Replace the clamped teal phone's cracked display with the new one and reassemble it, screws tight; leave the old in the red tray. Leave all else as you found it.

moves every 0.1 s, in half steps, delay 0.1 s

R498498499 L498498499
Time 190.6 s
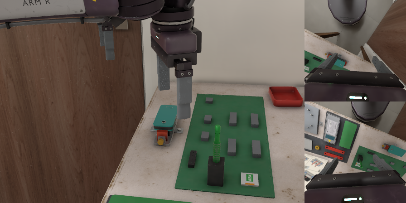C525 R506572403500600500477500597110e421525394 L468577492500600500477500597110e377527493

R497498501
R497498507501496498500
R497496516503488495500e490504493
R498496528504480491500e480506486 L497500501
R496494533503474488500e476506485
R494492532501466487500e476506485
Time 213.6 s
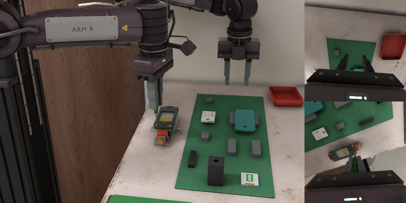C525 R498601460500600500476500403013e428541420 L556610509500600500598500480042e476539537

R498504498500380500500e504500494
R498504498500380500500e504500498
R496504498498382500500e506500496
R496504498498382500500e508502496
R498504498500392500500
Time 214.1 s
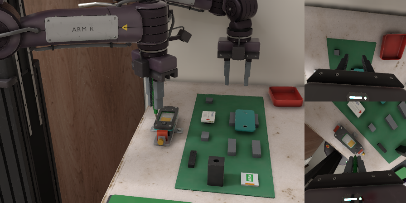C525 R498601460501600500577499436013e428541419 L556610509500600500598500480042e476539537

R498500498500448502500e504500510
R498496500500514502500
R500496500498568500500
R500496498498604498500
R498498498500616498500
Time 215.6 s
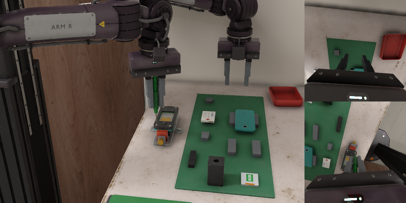C525 R498600459500600500400500501013e420539414 L556610509500600500598500480042e476539537

R498500500500618500500
R498498498500618500500
R498498498498616500500
R498500500498618500500
R498500500500618500500
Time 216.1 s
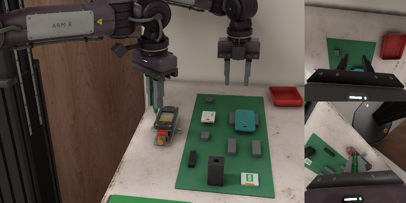C525 R498600459500600500458500591013e422539413 L556610509500600500598500480042e476539537

R498498500500618500500e520506510
R498498502500618500500
R498498500500616500500
R498500500500616500500
R500500500500618500500
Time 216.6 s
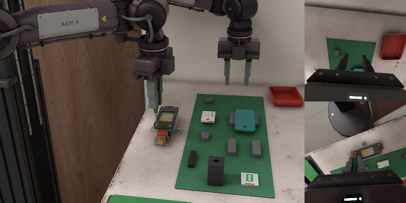C525 R498600460500600500564500577013e427540415 L556610509500600500598500480042e476539537

R498498500500618500500
R498498498500616500500e516502504
R498500498498616500500e506502498
R498500498498618500500e502500498
R498498500500618500500e500500502
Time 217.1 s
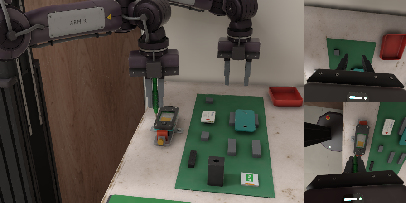C525 R498601460500600499597500476013e430541416 L556610509500600500598500480042e476539537

R498498500502618498500e498502502
R498498500500616498500e500502502
R498502498500602500500e502500504
R498504498500580500500
R498502500500546500500e500500508
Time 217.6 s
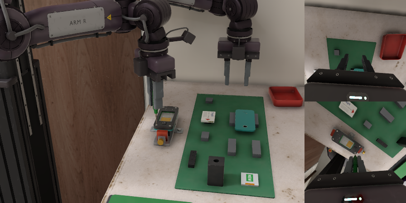C525 R498601460500600500534500406013e431541417 L556610509500600500598500480042e476539537

hold
hold
hold
R498502498500450500500
R498502498500400500500
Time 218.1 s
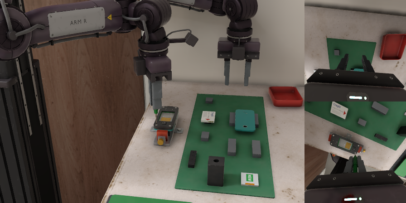C525 R498601460500600500541500409013e430541416 L556610509500600500598500480042e476539537

R496502498500380500500
R496504498500378498500
R496504498500380500500
R496504498500380500500
R496504498500378500500
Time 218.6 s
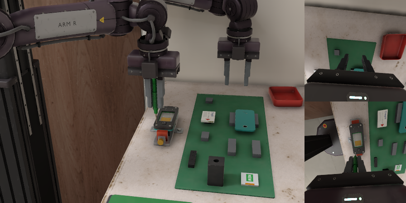C525 R498601460500600500600500496013e424540413 L556610509500600500598500480042e476539537

R496504498500378500500
R496504498500378500500
R496504498500378500500
R498504498500380500500
R498506498498380500500
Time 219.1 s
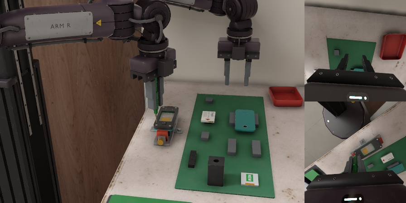C525 R498601460500600501547499588013e420539413 L556610509500600500598500480042e476539537

R496506498498378500500
R496504498500378500500
R496504498500378500500
R498504498500378500500
R498504498500380500500
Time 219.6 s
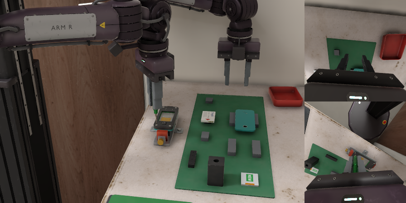C525 R498601459500600500440500580013e420539415 L556610509500600500598500480042e476539537

R496504498500380500500
R496504498498378500500
R498506498498378500500
R498506498500378500500
R496504498500378500500
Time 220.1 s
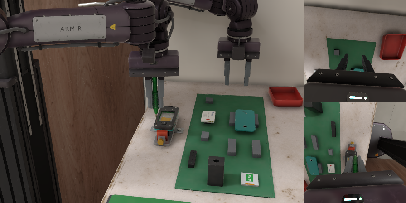C525 R498601459500600500402500480013e424540418 L556610509500600500598500480042e476539537

R496504498500378500500
R498506498500378500500
R498504498500380500500e514502502
R496504498498380500500e504502494
R496504498500378500500e504502492
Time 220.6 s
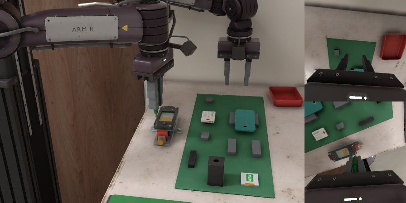C525 R498601460500600500475500403013e428541420 L556610509500600500598500480042e476539537

R496504498500378500500e502500492
R496504498500378500500e504500492
R496504498500380500500e504500494
R496504498500380500500e508502498
R496504498500390500500e510502500
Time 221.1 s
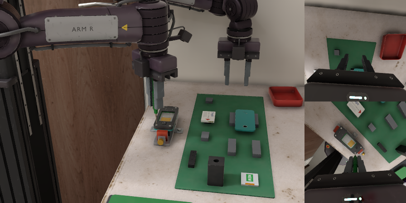C525 R498601460501600500577499436013e428541420 L556610509500600500598500480042e476539537

R498500498500446500500
R498496498500510500500
R498496498500566500500
R498498500500602500500
R498498500500614500500
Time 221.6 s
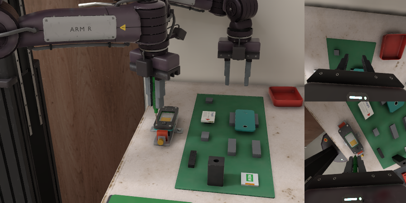C525 R498601460500600500561500421013e426541420 L556610509500600500598500480042e475539537

R500498498500616500500
R498500498500618500500
R498498500500618498500
R498498500500616498500
R498500498500616500500
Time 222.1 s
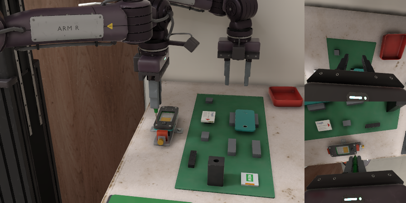C525 R498600460500600500456500410013e421540416 L556610509500600500598500480042e476539537

R498500498500618500500
R498498500498618500500
R498498500500616500500
R498498500500618500500
R496500500500618500500
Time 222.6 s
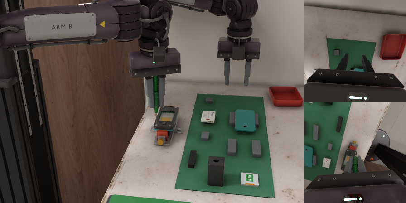C525 R498600460500600500400500501013e420539414 L556610509500600500598500480042e476539537

R498500498500616500500
R498500498500616500500
R498498500500618500500
R498498500500618500500
R498500500500616500500
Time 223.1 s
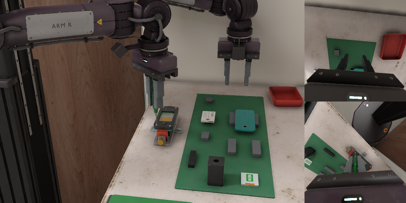C525 R498600459500600500458500591013e421540413 L556610509500600500598500480042e476539537

R498500500500616500500
R498498500500618500500
R498498500500618500500e530504510
R500498500500616500500
R498500500500618502500
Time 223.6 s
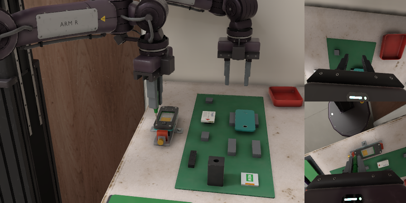C525 R498600460500600501564499577013e427541415 L556610509500600500598500480042e476539537

R498500500500618500500
R498498500498616500500e514502504
R498498498500616500500e504500496
R498500496500618500500e500500500
R498498500500618500500e500500502 L498498498
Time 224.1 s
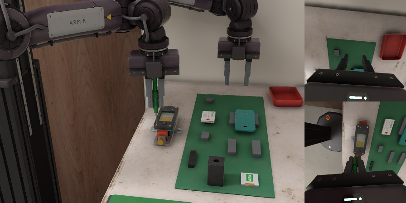C525 R498600460500600500597500476013e430541416 L556610509500600500598500480042e475539537

R498498500500618500500e502500502
R498500500500616500500e502502504
R498502500500602500500e500502506
R498504498500580498500
R498502498500546498500
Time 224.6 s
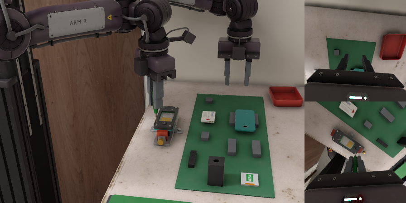C525 R498601460500600500534500406013e430541417 L556610509500600500598500480042e476539537

hold
hold
R498502498500448500500
R498502498500398500500
R496502498500382500500
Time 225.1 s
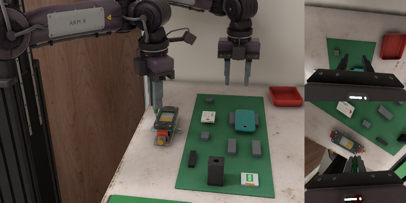C525 R498601460500600500560500420013e429541416 L556610509500600500598500480042e476539537

R496504498500380500500
R496504498500378500500
R496504498500378500500
R496504498500378500500
R496504498500380500500
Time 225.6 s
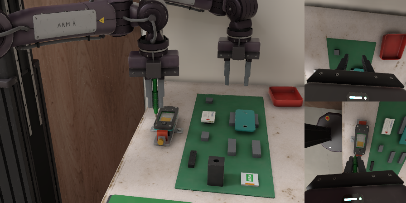C525 R498601460500600500598500519013e423540413 L556610509500600500598500480042e476539537

R496504498500380500500
R496504498500378500500
R496504498500378500500
R496504498500378500500
R496504498500380500500
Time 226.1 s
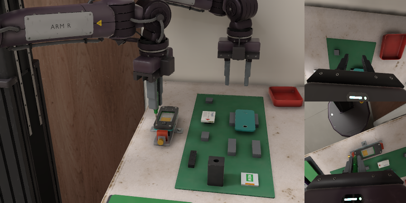C525 R498601460500600500525500597013e420539413 L556610509500600500598500480042e476539537

R496504498500380500500
R496504498500378500500
R496504498498378500500
R496506498498380500500
R498506498500378500500
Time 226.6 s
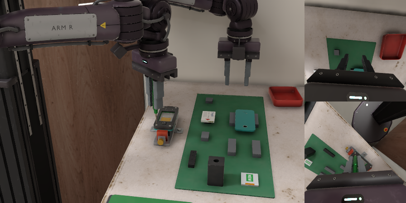C525 R498601460500600500424500565013e420540415 L556610509500600500598500480042e476539537

R496504498500378500500e522506518
R496504498500378500500
R498506498498380500500
R498504498498380500500
R496504498500380500500
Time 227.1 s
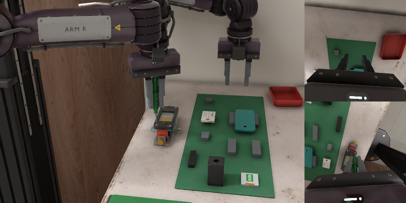C525 R498601460500600500409500459013e426541419 L556610509500600500598500480042e476539537

R496504498500378500500e516502502
R496504498500378500500e506500496
R496504498500378500500e502500494
R496504498500378500500e504500494
R496504498500380500500e504500494
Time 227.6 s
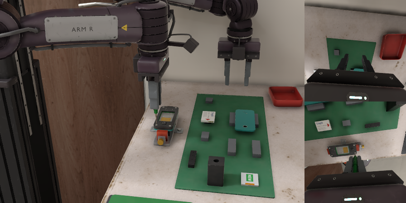C525 R498601460500600500498500400013e428541420 L556610509500600500598500480042e476539537

R496506498500380500500e504500496
R496504498498378500500e504500496
R496504498498378500500e508500496
R498504498500390500500e510500500
R498500498500446502500
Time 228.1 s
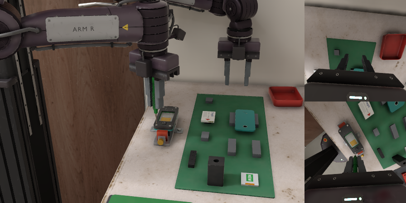C525 R498601460501600500588500452013e428541420 L556610509500600500598500480042e476539537

R498496498500512500500
R498496498500566500500
R498496500500600500500
R498498500500614500500
R498498498500618498500
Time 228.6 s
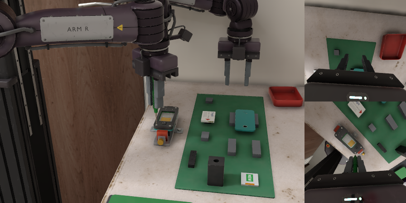C525 R498600460500600500543500410013e424541420 L556610509500600500598500480042e476539537

R498500498500618498500
R500500498500616500500
R498500500500616500500
R496498500498618500500
R498498500500618500500
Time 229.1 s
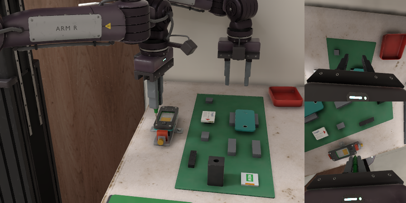C525 R498600459500600500437500423013e421540416 L556610509500600500598500480042e476539537

R498500500500618500500
R498500498500616500500
R498498498498616498500
R498498500500618500500
R498498500500618500500
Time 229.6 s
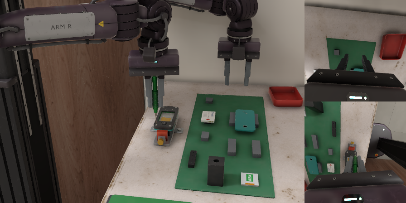C525 R498600459500600500403500524013e420539413 L556610509500600500598500480042e476539537

R498500500500616500500
R498500498498618500500
R498498500500618500500
R498498500500616500500
R498500500500616500500
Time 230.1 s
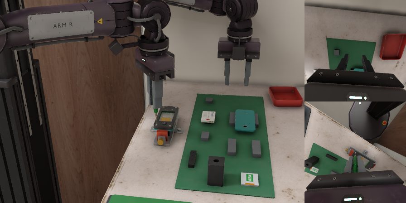C525 R498600459500600500479500598013e422540413 L556610509500600500598500480042e476539537

R498500500500618500500
R498498500500618500500e526504512
R498498500500618500500
R498500500500618500500
R498500500498616500500
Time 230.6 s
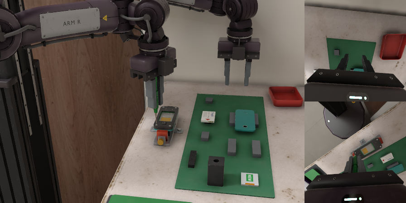C525 R498600460500600501579500561013e428541415 L556610509500600500598500480042e476539537

R498498500498618500500e518502504
R500498500500618500500e506500502
R498498498500618500500e500502502
R498498498500618500500e500502502
R498498498500618498500e500500502
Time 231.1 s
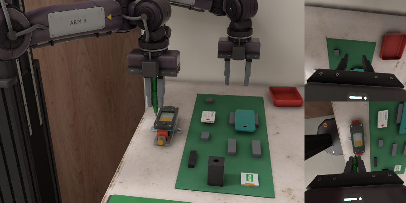C525 R498600460500600500589500455013e431541415 L556610509500600500598500480042e476539537

R498500500500616498500e500502502
R498502500500600500500e498502506
R498504498500580500500
R498502500500546500500e498500508
hold
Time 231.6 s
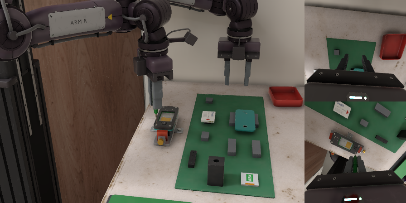C525 R498601460500600500528500404013e431541416 L556610509500600500598500480042e476539537

hold
hold
R498502498500450500500
R496502498500400500500
R496502498500380500500
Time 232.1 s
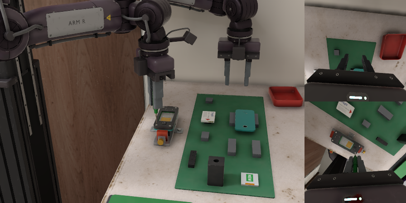C525 R498601460500600500559500420013e428541415 L556610509500600500598500480042e476539537

R496504498500378500500
R496504498502380500500
R496504498500380500500
R496504498500378500500
R496504498500378500500
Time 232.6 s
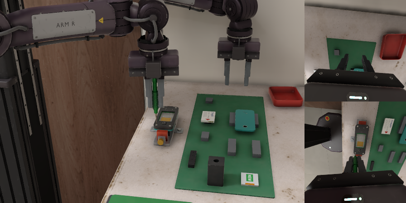C525 R498601460500600500598500519013e423540413 L556610509500600500598500480042e476539537

R496504498500380500500
R496504498500380500500
R496504498500378500500
R496504498500378500500
R496504498500378500500
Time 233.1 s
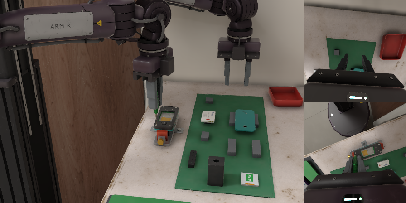C525 R498601460500600501525499597013e420539413 L556610509500600500598500480042e476539537

R496506498498378500500
R496506498498378500500
R498504498500380500500
R498504498500380502500
R496504498500378500500
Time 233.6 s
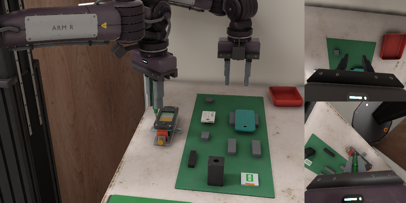C525 R498601460500600500424500565013e421540416 L556610509500600500598500480042e476539537

R496504498500378500500
R496504498498380500500
R496504498498380500500
R496504498500378500500
R496504498500378500500
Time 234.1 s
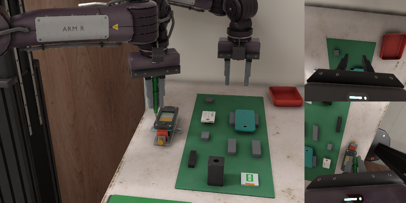C525 R498601460500600500409500459013e425540418 L556610509500600500598500480042e476539537

R498506498500378500500
R498504498500380502500e512502508
R498504498498380500500e502500498
R496504498500378500500e504502490
R496504498500378500500e504500494
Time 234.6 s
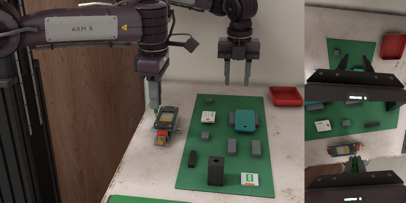C525 R498601460500600500498500400013e428541420 L556610509500600500598500480042e476539537

R496504498500380500500e504500492
R496504498500380500500e504502496
R496504498500378500500e508502498
R496504498500386500500e510502500
R498502498500430500500
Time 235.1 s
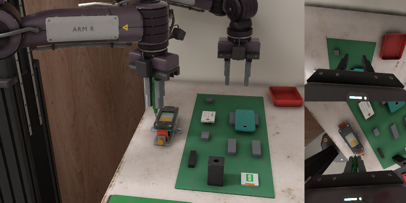C525 R498601460501600500588500453013e429541420 L556610509500600500598500480042e476539537

R498500498500474500500
R498496498
R498494498
R500490500e488498514
R498488500e486498516
